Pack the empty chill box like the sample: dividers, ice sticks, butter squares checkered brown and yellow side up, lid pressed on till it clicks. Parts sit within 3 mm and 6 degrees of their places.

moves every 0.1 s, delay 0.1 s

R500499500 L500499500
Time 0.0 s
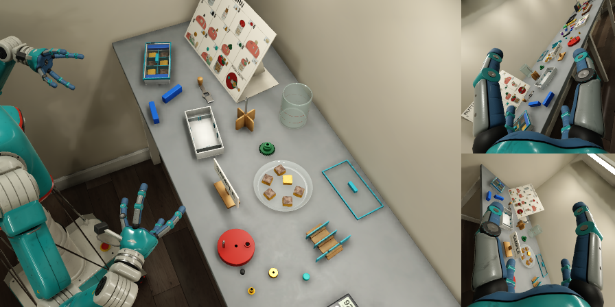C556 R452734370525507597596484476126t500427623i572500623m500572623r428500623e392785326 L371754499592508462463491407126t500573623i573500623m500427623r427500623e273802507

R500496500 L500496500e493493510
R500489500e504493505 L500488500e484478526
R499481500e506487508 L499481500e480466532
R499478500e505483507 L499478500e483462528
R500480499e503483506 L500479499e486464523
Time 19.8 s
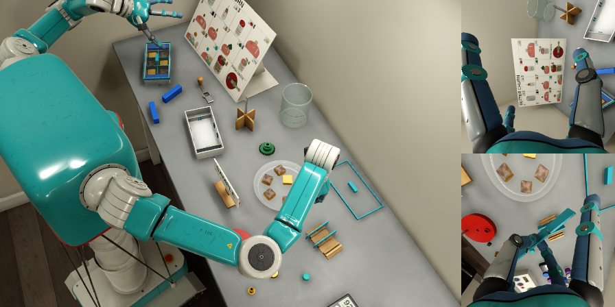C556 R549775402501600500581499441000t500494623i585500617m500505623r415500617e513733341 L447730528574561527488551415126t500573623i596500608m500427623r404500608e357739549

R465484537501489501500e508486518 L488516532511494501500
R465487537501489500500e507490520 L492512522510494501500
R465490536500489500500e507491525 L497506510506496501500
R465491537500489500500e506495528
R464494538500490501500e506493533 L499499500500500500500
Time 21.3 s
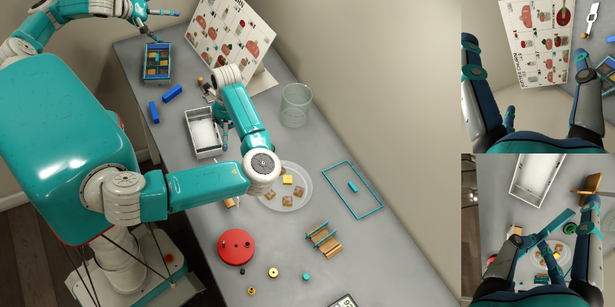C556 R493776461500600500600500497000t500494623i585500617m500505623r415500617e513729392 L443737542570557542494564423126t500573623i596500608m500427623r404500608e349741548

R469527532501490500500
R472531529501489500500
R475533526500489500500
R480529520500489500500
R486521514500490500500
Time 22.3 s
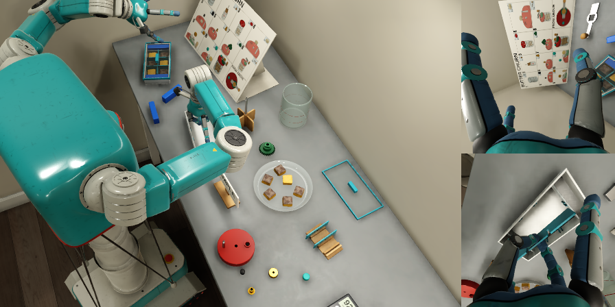C556 R473799482500600500596500527000t500494623i585500617m500505623r415500617e497739414 L443737542570557542494564423126t500573623i596500608m500427623r404500608e349741548

hold
Ri496500502r504500502 L499498499
Ri494500503r506500503
L499497499
Ri495500502r505500502
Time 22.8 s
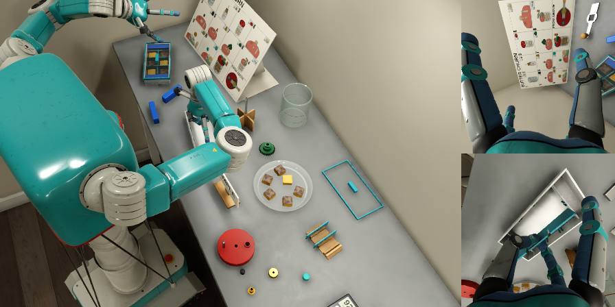C556 R473799482500600500596500526000t500494622i581500619m500505623r419500619e497739413 L443737542570557542494564423126t500573623i596500608m500427623r404500608e349741548

Ri496500502r504500502
L499499499
R501503501
R503511504499500500500
R503514505
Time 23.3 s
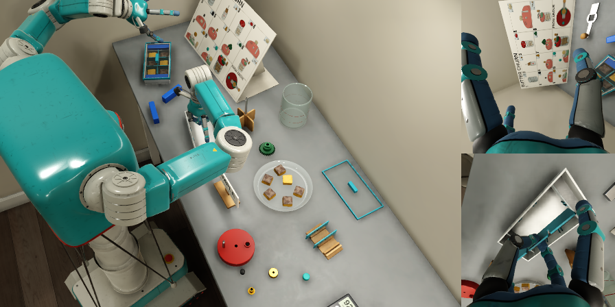C556 R474799482500600500596500526000t500494622i576500622m500505623r424500622e497739414 L443737542570557542494564423126t500573623i596500608m500427623r404500608e349741548

R501512503
R500508500
R499505499
R499503499
hold
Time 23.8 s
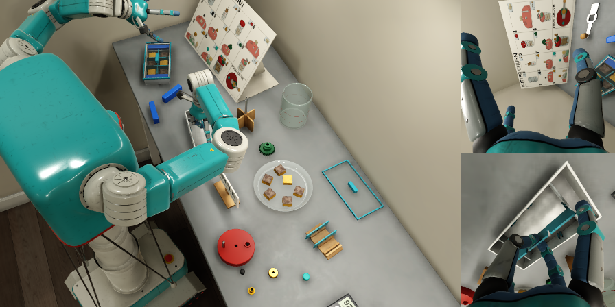C556 R475806484500600499596500526000t500494622i575500622m500505623r425500622e495741415 L443737541570557542494564423126t500573623i596500608m500427623r404500608e349741548

R500499500
hold
hold
R498499499501500499500
R497500499
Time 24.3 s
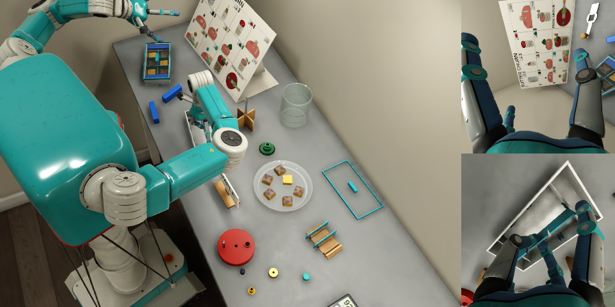C556 R475806484500600500596500526000t500494622i575500622m500505623r425500622e495742415 L443737542570557542494564423126t500573623i596500608m500427623r404500608e349741548

R499502499
R501503500
R501503500
R501502500
R500502500
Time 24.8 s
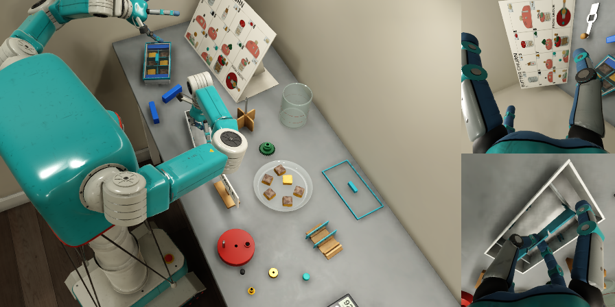C556 R475808484501600500596499527000t500494622i575500622m500505623r425500622e495743415 L443737542570557542494564423126t500573623i596500608m500427623r404500608e349741548

R499502499
hold
R499499499
hold
hold
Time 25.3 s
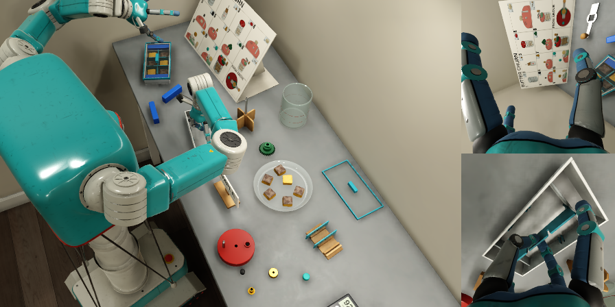C556 R475809484501600500596499526000t500494622i575500622m500505623r425500622e494743415 L443737542570557542494564423126t500573623i596500608m500427623r404500608e349741548

R498499500
R496499501
R494499502
R492498503
R490498504
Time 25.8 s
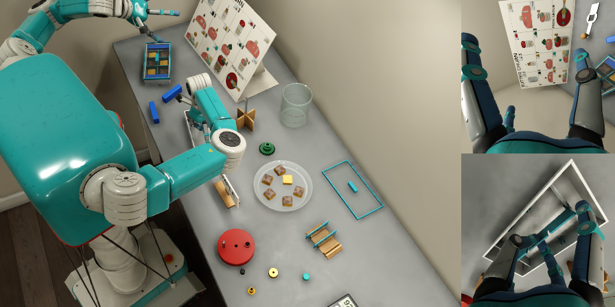C556 R473809484501600500596499526000t500494622i575500622m500505623r425500622e494743415 L443737541570557542494564423126t500573623i596500608m500427623r404500608e349741548

R491499504
R494499502
hold
R498498500
hold
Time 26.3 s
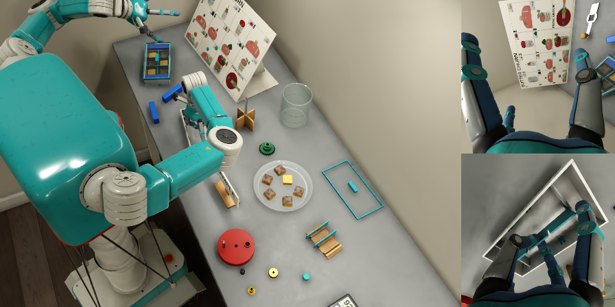C556 R470809486501600500596499526000t500494622i575500622m500505623r425500622e492743417 L443737542570557542494564423126t500573623i596500608m500427623r404500608e349741548

hold
hold
Rt500505497m500491495
Rt500501500m500499500
Rt500499500m500501500
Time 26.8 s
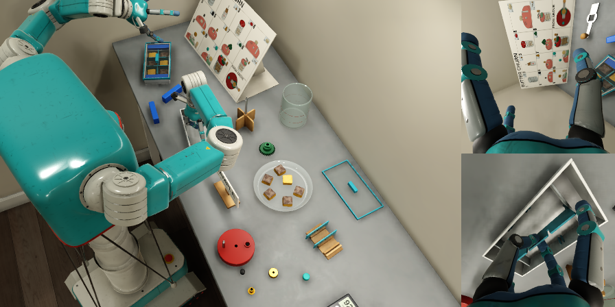C556 R470809486501600500596499526000t500494622i575500622m500505623r425500622e492743418 L443737542570557542494564423126t500573623i596500608m500427623r404500608e349741548

Rt500497500m500503500
Rt500496499m500504499
Rt500492499i506500497m500509499r494500497
Rt500491500i512500494m500511500r488500494
Rt500493501i514500492r486500492
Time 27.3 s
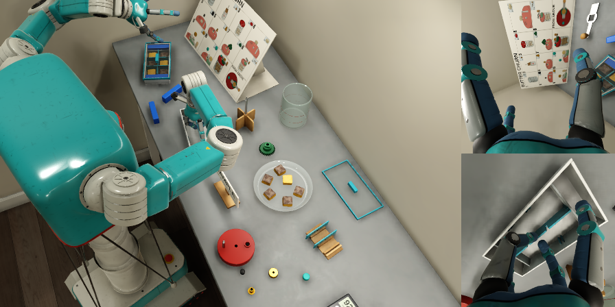C556 R470809486501600500596499526008t500489622i576500622m500510623r424500622e492743418 L443737542570557542494564423126t500573623i596500608m500427623r404500608e349741548

Ri511500493r489500493
hold
R500494499i504500497r496500497e500502499
R500486499i503500497r497500497
R504475494500503499500i503500497r497500497
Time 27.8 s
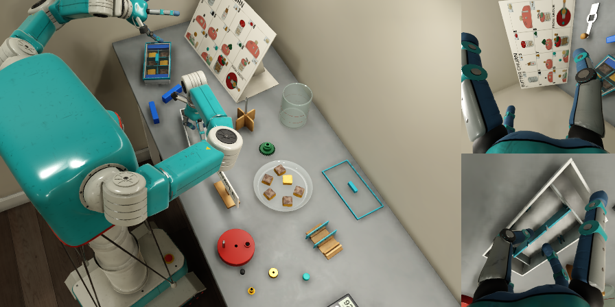C556 R470808486501600500596499526023t500482623i591500613m500519623r409500613e492743417 L443737542570557542494564423126t500573623i596500608m500427623r404500608e349741548

R512464485500508499500i503500497r497500497
R519460477501511500500r493500494
R523461472501511501500
R524465470500511501500r494500495
R526469469499512500500r498500498
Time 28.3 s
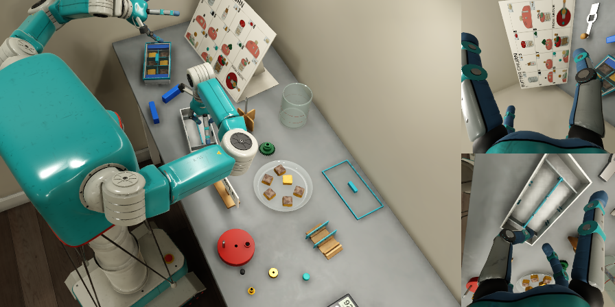C556 R479789476501600501599499510024t500482623i591500613m500519623r404500609e505734405 L443737541570557542494564423126t500573623i596500608m500427623r404500608e349741548

R528472466499512500500
R529475464500511500500
R530479463500511500500
R531482463500512500500e513494461
R532485463500512500500
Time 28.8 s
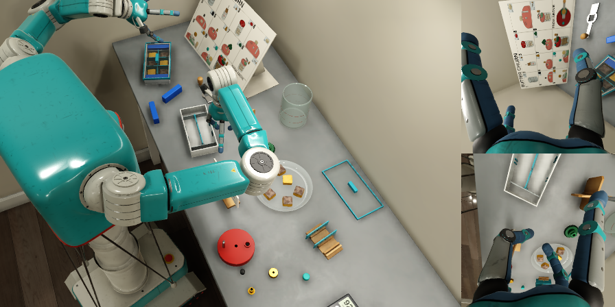C556 R494777459501600501600499490024t500482623i591500613m500519623r404500608e514729389 L443737541570557542494564423126t500573623i596500608m500427623r404500608e349741548

R532489462499511500500
R532492461499511500500
R533495460500511500500
R533497461500511500500
R533500461500511500500
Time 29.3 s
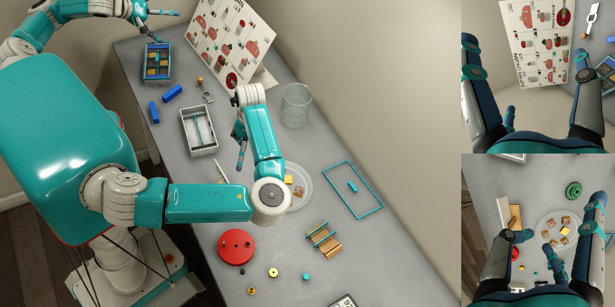C556 R512772438501600500595499469024t500482623i591500613m500519623r404500608e518725365 L443737542570557542494564423126t500573623i596500608m500427623r404500608e349741548

R533503461500512500500
R532507461500512500500
R532510462500511500500
R532513463500511500500
R531516464500512500500
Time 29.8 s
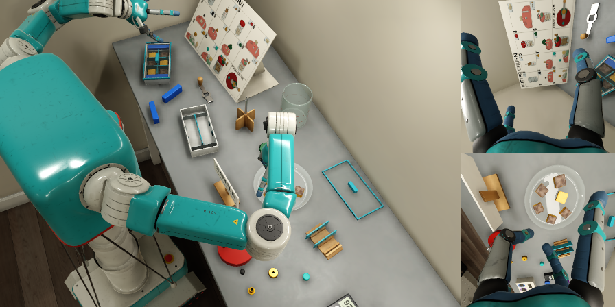C556 R532776415500600500585500447024t500482623i591500613m500519623r404500608e515723342 L443737541570557542494564423126t500573623i596500608m500427623r404500608e349741548

R530519464500512500500
R529523465500511500500
R528526468500511500500
R526530470500512500500
R524534472500511500500
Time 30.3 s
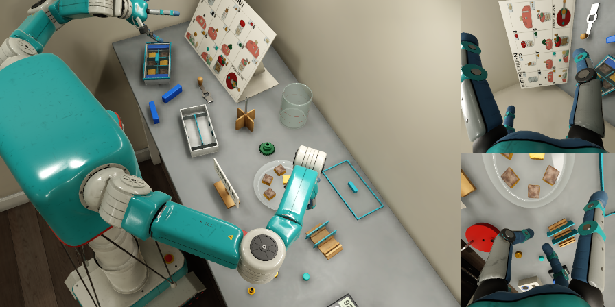C556 R547787398500600500572500431024t500482623i591500613m500519623r404500608e512724335 L443737541570557542494564423126t500573623i596500608m500427623r404500608e349741548

R520532476500511499500
R514525483500511499500
R508516490500509500500
hold
hold
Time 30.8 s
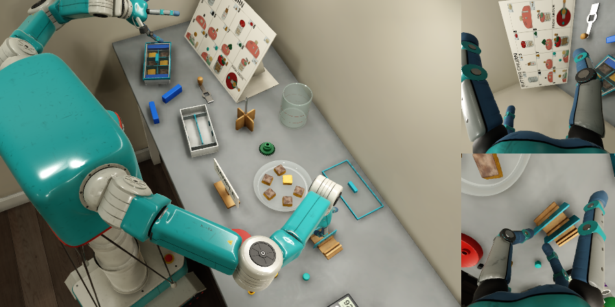C556 R557803387500600500557500418024t500482623i591500613m500519623r404500608e510730334 L443737541570557542494564423126t500573623i596500608m500427623r404500608e349741548

R499499500
hold
R502503501t500499500m500501500
R507509504
R508514505
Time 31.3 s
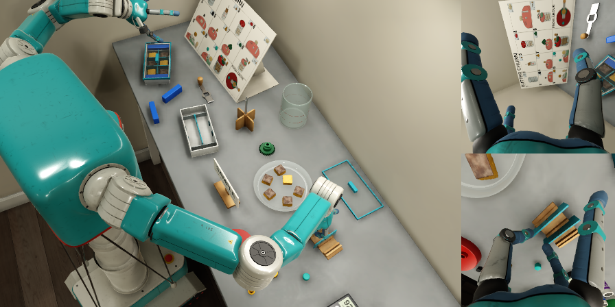C556 R558805387500600500556500417024t500481623i591500613m500519623r404500608e511731334 L443737541570557542494564423126t500573623i596500608m500427623r404500608e349741548

R504515503t500499500
R500513501
R499510499
R499507499
hold
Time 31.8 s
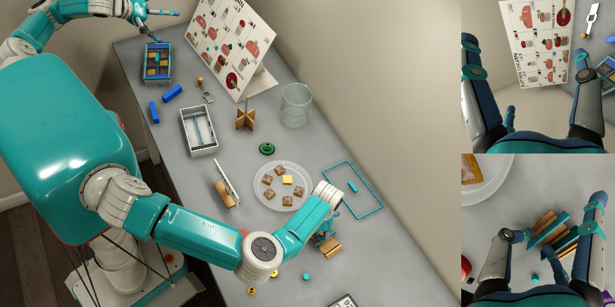C556 R559812388500600500557500418026t500480623i591500613m500520623r404500608e511736339 L443737541570557542494564423126t500573623i596500608m500427623r404500608e349741548

hold
hold
Rt500504500i506500495m500496500
Rt500505500m500495500
Rt500505500m500495500
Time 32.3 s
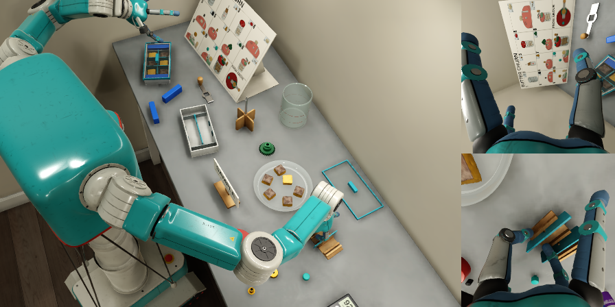C556 R559813388500600500557500418021t500483623i594500611m500517623r404500608e511736339 L443737541570557542494564423126t500573623i596500608m500427623r404500608e349741548

Rt500505500m500495500
Rt500505500m500495500
Rt500505500m500495500
Rt500505500m500494500
Rt500505500m500494500
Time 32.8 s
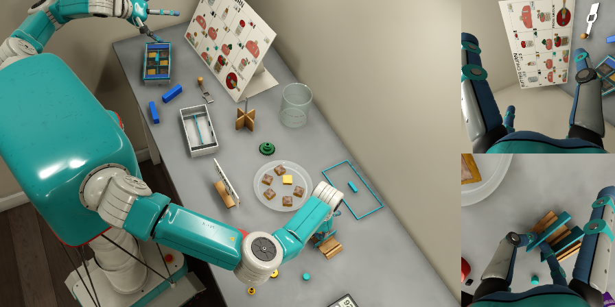C556 R559813388500600500557500418008t500490623i596500609m500511624r404500608e511736339 L443737541570557542494564423126t500573623i596500608m500427623r404500608e349741548

Rt500505500m500494500
Rt500505500m500494500
Rt500504498i499500500m500493496r501500501
Rt500508494i497500502m500487491r505500504
R499497500t500511492i495500504m500482487
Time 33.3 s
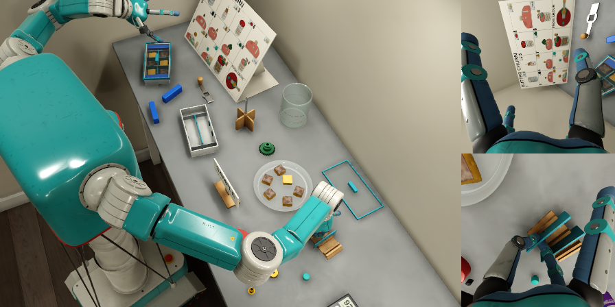C556 R559812388500600500557500418000t500494624i595500609m500506624r404500609e511736339 L443737541570557542494564423126t500573623i596500608m500427623r404500608e349741548

R499485500i495500504m500484489r505500504
R498471501t500511493i495500504m500484489r505500504
R490462509i495500504m500484490r505500504
R481458518i494500504r506500504
R476458525500501500500i494500504r506500504
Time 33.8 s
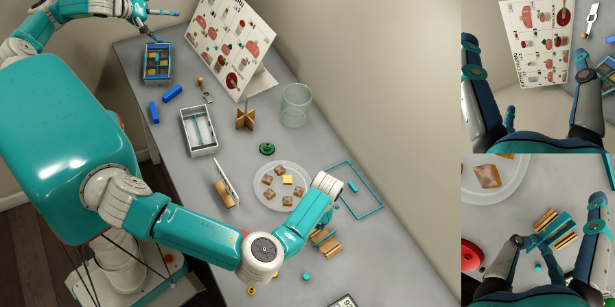C556 R557800391500600500557500418000t500494623i589500615m500506623r412500615e511731337 L443737541570557542494564423126t500573623i596500608m500427623r404500608e349741548

R473460528i494500504r506500504
R471464529i494500503r506500503
R470468531500501500500i494500503r506500503
R468472534i495500503
R466475535i495500502r505500502
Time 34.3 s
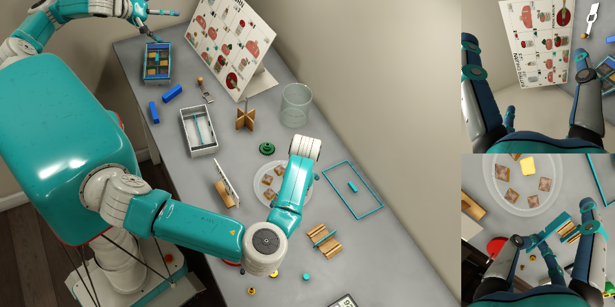C556 R540779409501600500555500416000t500495623i579500620m500506623r421500620e514723341 L443737541570557542494564423126t500573623i596500608m500427623r404500608e349741548

R465479536500501501500
R465482537
R464485538
R463488538
R463492538500501500500
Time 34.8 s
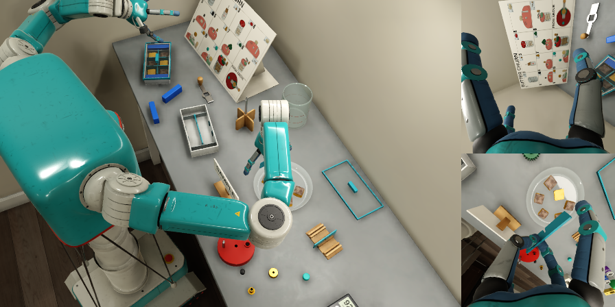C556 R520770430500600500554500416000t500495623i575500622m500506623r424500621e517724358 L443737542570557542494564423126t500573623i596500608m500427623r404500608e349741548

R463495538
R463498539501501501500
R463501539
R463505539
R464508539500501500500
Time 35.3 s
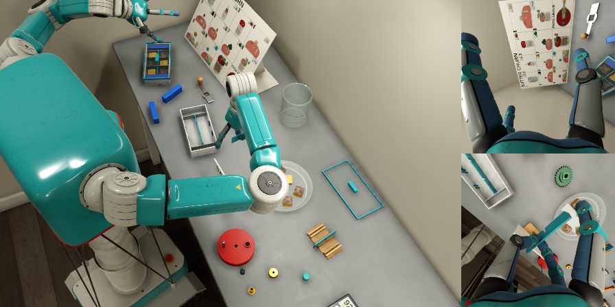C556 R500771452500600500553500415000t500495623i575500621m500506623r424500621e516727381 L443737541570557542494564423126t500573623i596500608m500427623r404500608e349741548

R464511538
R465514537
R465517536501501500500
R466521535
R468525534500501500500
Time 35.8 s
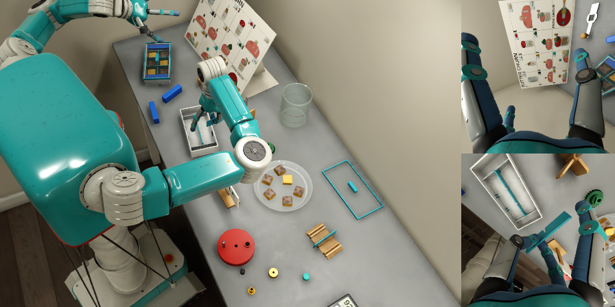C556 R483779470500600500552500414000t500495623i575500621m500506623r424500621e509731400 L443737542570557542494564423126t500573623i596500608m500427623r404500608e349741548

R469528532
R471532530
R474534527501501500500
R480530520
R487522513
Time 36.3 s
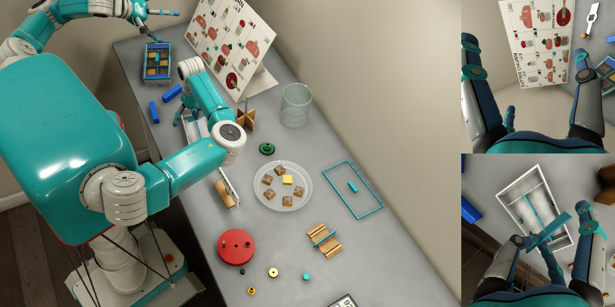C556 R467796487500600499550499414000t500495623i575500621m500506623r424500621e494738418 L443737542570557542494564423126t500573623i596500608m500427623r404500608e349741548

R494511506
hold
hold
hold
R500504500499501499500
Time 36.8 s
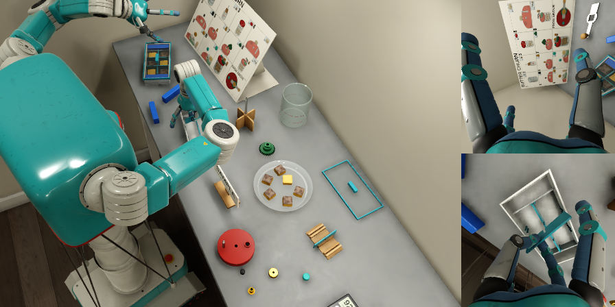C556 R465801489500600500550500414000t500495623i575500621m500506623r424500621e489741421 L443737542570557542494564423126t500573623i596500608m500427623r404500608e349741548

R500509500498501498500
R499509500
R499507500500501500500
R500504500500507500500e496508501
R499501501500514500500
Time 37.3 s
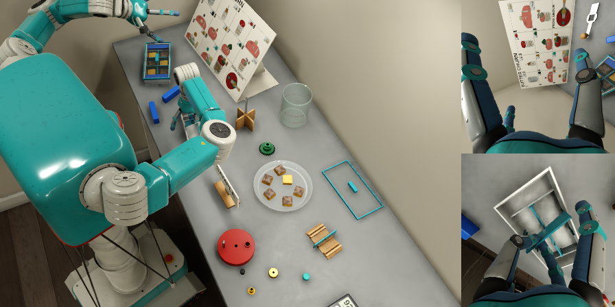C556 R465805489502600498548498412000t500495623i575500621m500506623r424500621e487742422 L443737542570557542494564423126t500573623i596500608m500427623r404500608e349741548

R498499502500517500500
R499499502500516500500
R499500500500510500500
hold
hold
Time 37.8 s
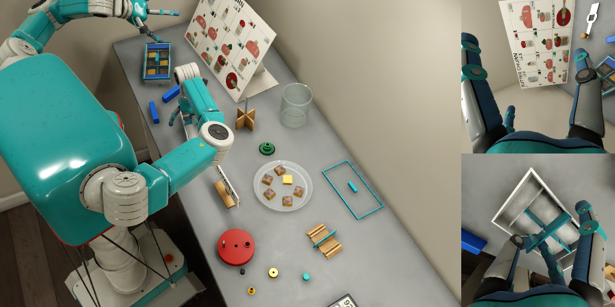C556 R465806490501600498525497403000t500495623i575500621m500506623r424500621e486744422 L443737542570557542494564423126t500573623i596500608m500427623r404500608e349741548

hold
R499501501
R499503501
R499504499
R500505498
R500504498
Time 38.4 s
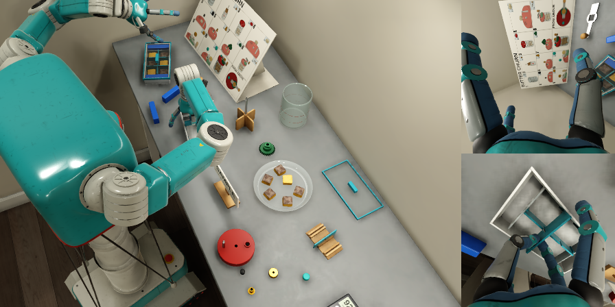C556 R465808490501600498526497403000t500495623i575500621m500506623r424500621e485745422 L443737542570557542494564423126t500573623i596500608m500427623r404500608e349741548

R500502499
R499502500
R499502500
hold
R499499500
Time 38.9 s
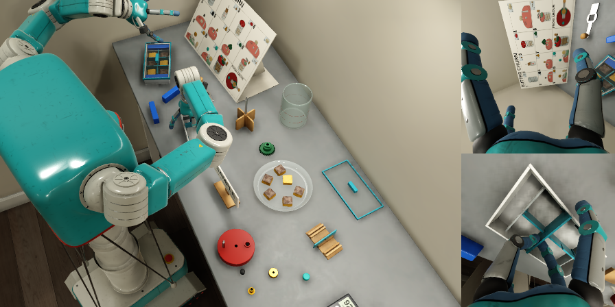C556 R465810490501600498526497403000t500495622i575500621m500506623r424500621e484746422 L443737542570557542494564423126t500573623i596500608m500427623r404500608e349741548

hold
hold
R500501499
R500503499
R499503500
R499500500
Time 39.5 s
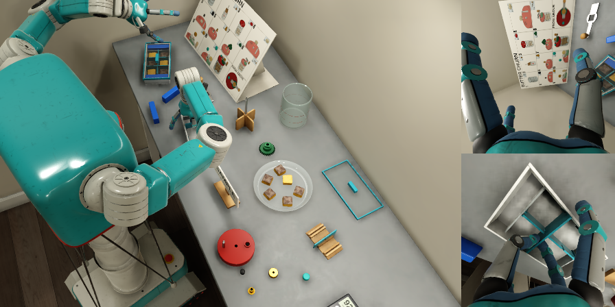C556 R465811490501600498526497403000t500495622i575500621m500506623r424500621e484746422 L443737542570557542494564423126t500573623i596500608m500427623r404500608e349741548

hold
hold
Rt500505497m500491495
Rt500501500m500499500
Rt500499500m500502500
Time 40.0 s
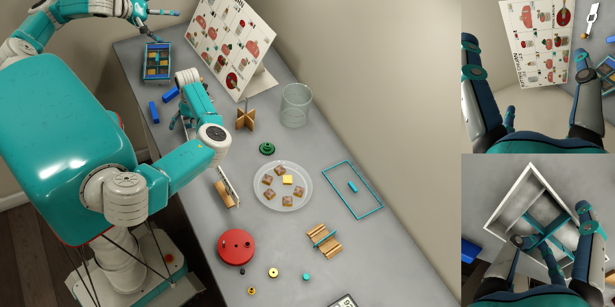C556 R465811490501600498526497403000t500494623i575500621m500506623r424500621e484747422 L443737542570557542494564423126t500573623i596500608m500427623r404500608e349741548

Rt500498500m500503500
Rt500496499m500503499
Rt500491499i506500497m500508499r494500497
Rt500490500i513500493m500510500r487500493
hold
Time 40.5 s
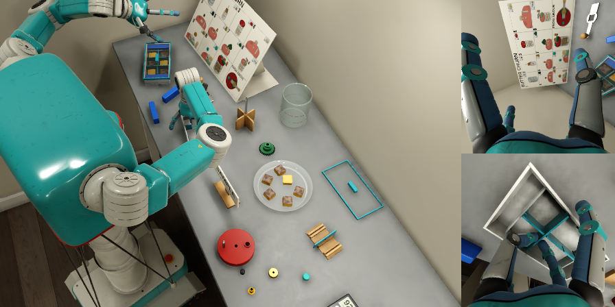C556 R465811490501600498526497403007t500489622i576500621m500510623r424500621e484747422 L443737542570557542494564423126t500573623i596500608m500427623r404500608e349741548

Ri514500491r486500491
Ri510500493r490500493
R500490499i508500494r493500494
R500474499r496500497
R501463491
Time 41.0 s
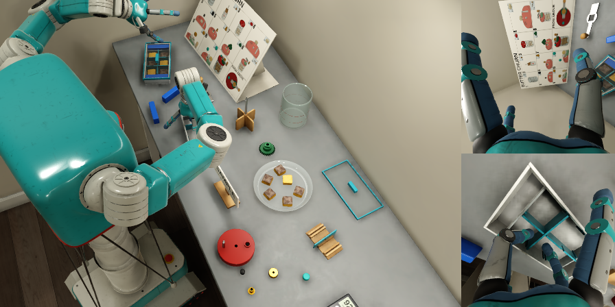C556 R465810490501600498526497403023t500482623i594500610m500518623r406500610e484746422 L443737542570557542494564423126t500573623i596500608m500427623r404500608e349741548

R503460476500498500500
R506461464500497500500
R510465459500497500500
R513468457500497500500
R515470457500497500500
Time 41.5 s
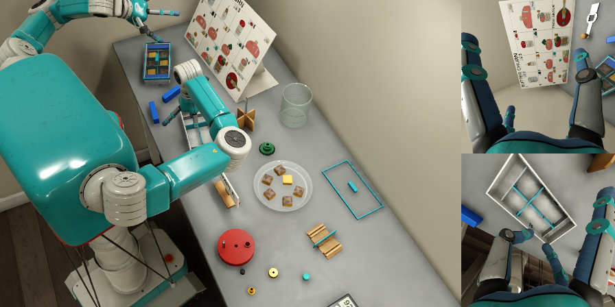C556 R468790477501600498529498404023t500482623i596500609m500518623r404500609e498739412 L443737541570557542494564423126t500573623i596500608m500427623r404500608e349741548

R518473456500497500500e527482463
R521477455499497500500e525480460
R523480456499497500500
R525482456500497500500
R527485455500497500500
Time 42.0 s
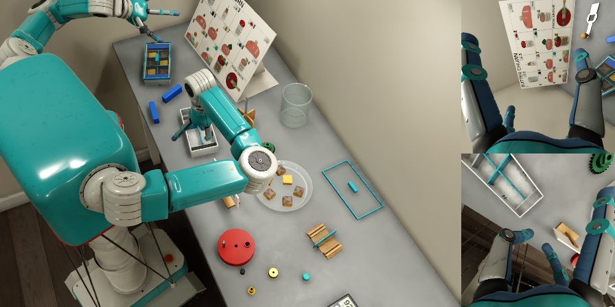C556 R480776451502600499535498406023t500482623i596500609m500518623r404500609e515729385 L443737542570557542494564423126t500573623i596500608m500427623r404500608e349741548

R529488456499497500500
R531491457499496500500
R532493457500496500500
R532496458500497500500
R534499459500497500500
